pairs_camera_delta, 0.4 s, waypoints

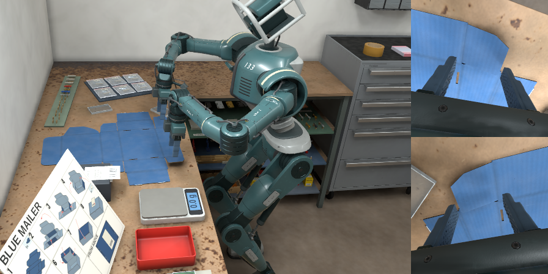R -190 -103 1875, -15 88 46, 26 48 -84, 66. L -119 41 1630, -14 86 50, 24 52 -82, 66. Base. Camera 913, 6 -87 -50

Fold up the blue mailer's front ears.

R: position x=-5 y=+25 z=+29 rotation rx=-5.5 ry=+0.4 rz=-1.5 | L: position x=+2 y=+37 z=+8 rotation rx=+5.5 ry=-0.4 rz=+1.6 | base forward=+0 left=+0 turn_left=+0.0
